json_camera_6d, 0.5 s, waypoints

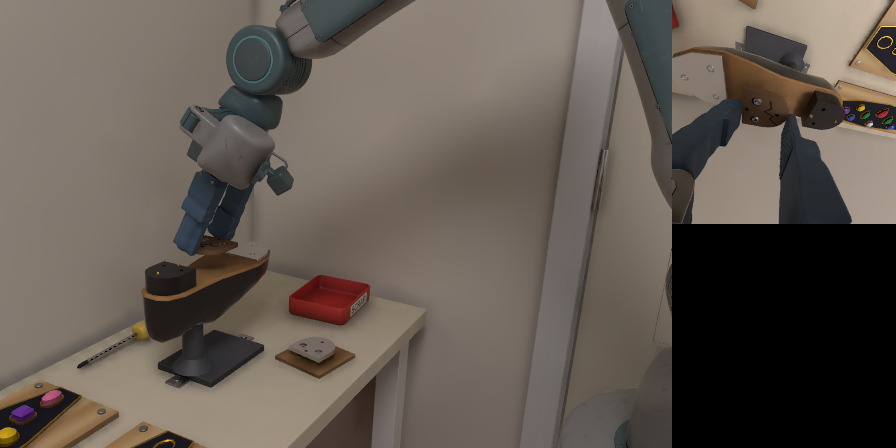R -184 21 814, -44 82 36, -46 14 -88, 51. Camera 438, 4 -96 -28
{"arm": {"position": [-0.184, 0.021, 0.814], "rotation": [0.767, 0.557, -0.317, -0.462, 0.138, -0.876], "gripper": 0.051}}

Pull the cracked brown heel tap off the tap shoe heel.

{"arm": {"position": [-0.182, 0.043, 0.828], "rotation": [0.768, 0.556, -0.317, -0.465, 0.143, -0.874], "gripper": 0.045}}
